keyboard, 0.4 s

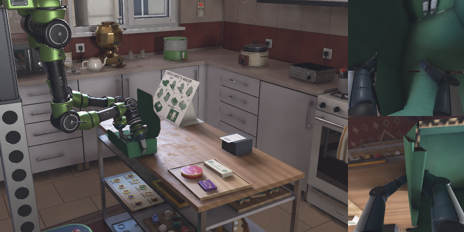R -161 800 1839, 14 98 12, -48 -3 87, 4, tips 0 -4 143, 12 17 145, -12 16 145. L -224 798 2064, 70 42 -58, -71 48 -51, 61, tips 0 36 145, 12 -45 147, -12 -39 147. Base. Camera 1631, 0 32 95, 100 0 0

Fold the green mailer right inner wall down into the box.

R> a2 r1 w1 x4 thumb 0 -17 9 index 0 11 4 middle 0 13 5 L> z3
